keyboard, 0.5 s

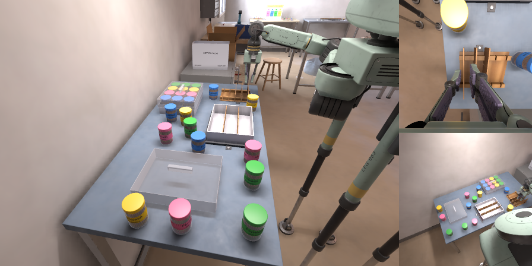R 269 381 1043, -1 100 -1, -98 0 18, 18. Base. Camera 506, -1 58 82, 100 1 0

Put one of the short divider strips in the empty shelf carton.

> d9 w27
